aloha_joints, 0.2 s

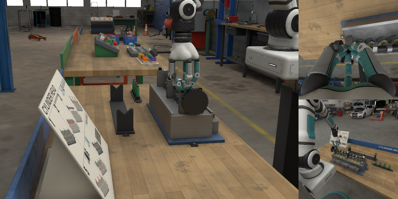R joints -19 23 112 7 44 168, 514 182 194, -2 8 -100, -89 -45 -1, 12, tips 0 -14 147, 13 -5 147, 10 11 147, -8 12 147, -13 -4 147. Torso joints 733. Base. Camera 825 1316 466, -16 -95 -26, -99 17 1
[-0.338, 0.408, 1.962, 0.115, 0.771, 2.933, 0.08, 0.000, -0.014, 0.147, 0.013, -0.005, 0.147, 0.010, 0.011, 0.147, -0.008, 0.012, 0.147, -0.013, -0.004, 0.147, 0.733, 0.000, 0.000, 0.000]

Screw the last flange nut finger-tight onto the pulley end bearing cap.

[-0.338, 0.404, 1.962, 0.112, 0.776, 2.629, 0.08, 0.000, -0.013, 0.147, 0.013, -0.005, 0.146, 0.009, 0.011, 0.146, -0.009, 0.012, 0.147, -0.014, -0.004, 0.147, 0.733, 0.000, 0.000, 0.000]
